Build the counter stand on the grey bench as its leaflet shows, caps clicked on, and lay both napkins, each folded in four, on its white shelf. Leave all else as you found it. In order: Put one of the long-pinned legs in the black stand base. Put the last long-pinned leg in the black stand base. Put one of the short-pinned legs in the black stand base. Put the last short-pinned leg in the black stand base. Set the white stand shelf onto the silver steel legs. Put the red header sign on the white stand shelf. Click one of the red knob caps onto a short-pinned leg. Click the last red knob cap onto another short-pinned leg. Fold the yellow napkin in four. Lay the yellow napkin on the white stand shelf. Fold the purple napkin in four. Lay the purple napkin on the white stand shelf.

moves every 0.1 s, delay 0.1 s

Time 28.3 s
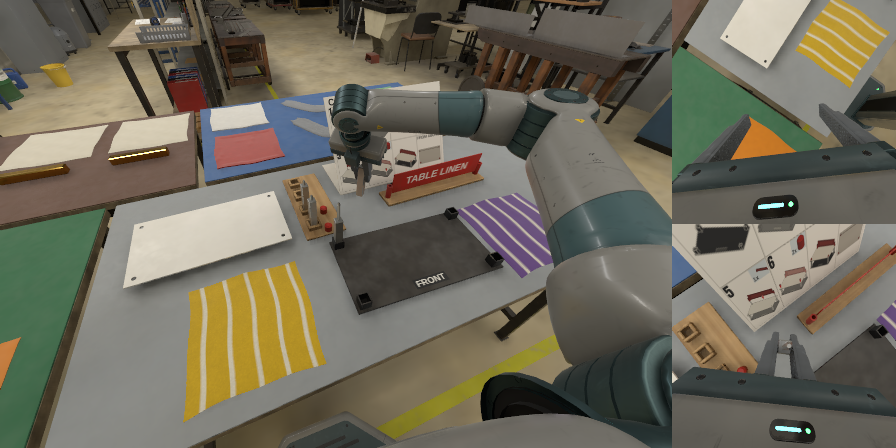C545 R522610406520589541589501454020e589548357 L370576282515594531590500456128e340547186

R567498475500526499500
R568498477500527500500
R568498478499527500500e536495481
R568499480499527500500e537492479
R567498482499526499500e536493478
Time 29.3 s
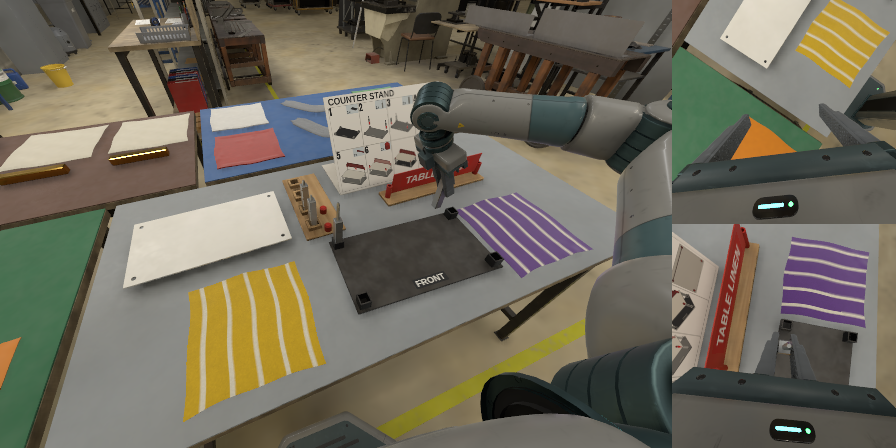C545 R576609391542589516535500406020e621546340 L370576282515594531590500456128e339547186

hold
hold
hold
hold
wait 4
R512500503
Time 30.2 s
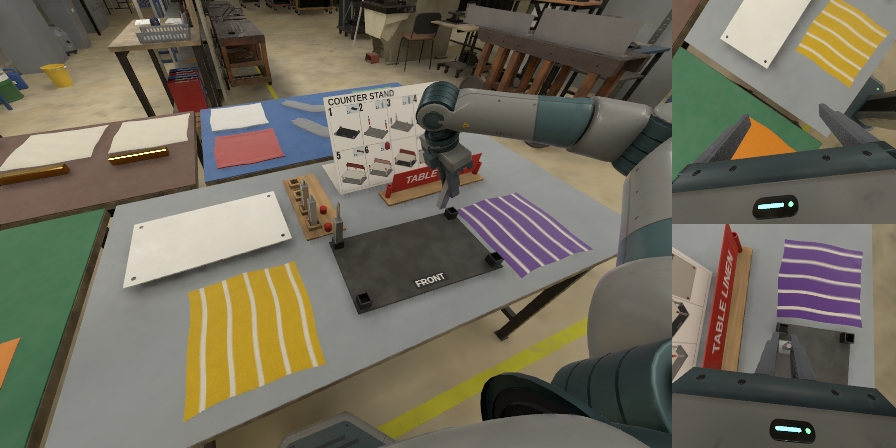C545 R578609391543589515533500405020e623546338 L370576282515594531590500456128e339547186

R523502507
R532508510
R533512511
R524515507
R512514504
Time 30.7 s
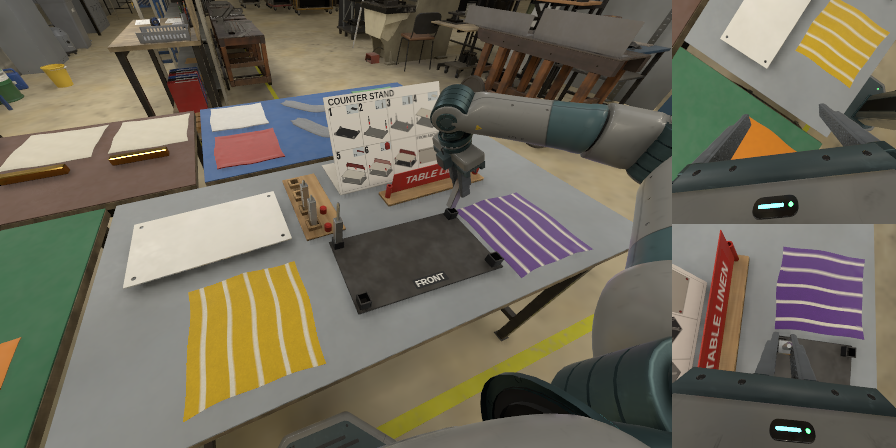C545 R588612394543589515532500405020e627548335 L370576282515594531590500456128e339547186

R503513500
R500511499
R500507499
hold
hold
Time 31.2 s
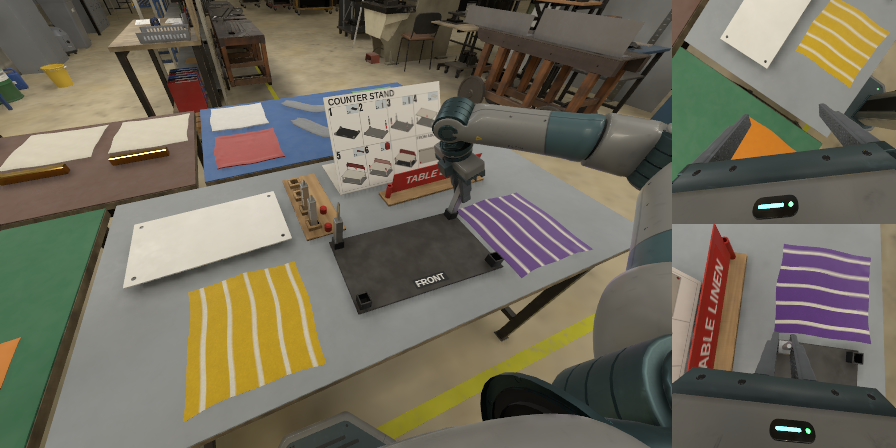C545 R590618395543589515533500405020e629550334 L370576282515594531590500456128e339547186

hold
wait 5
R499504499
R499509499
R500513499
R500513499500500500524
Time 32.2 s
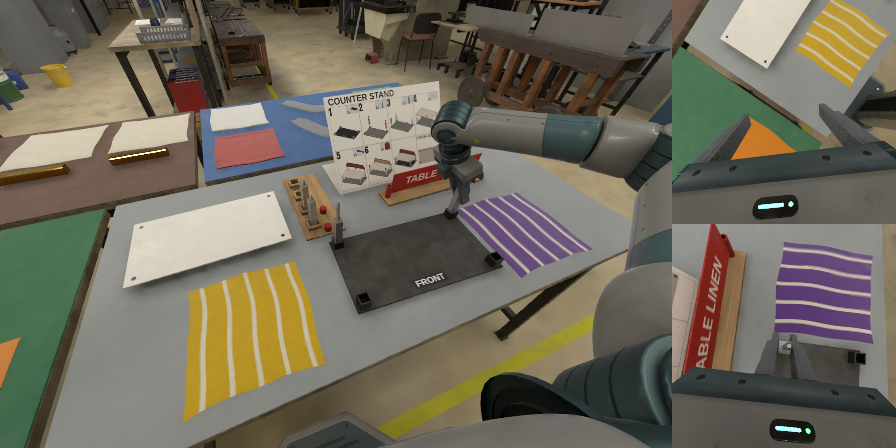C545 R590620395543589515533500405020e628551334 L370576282515594531590500456128e339547186

R500509499
hold
hold
hold
hold
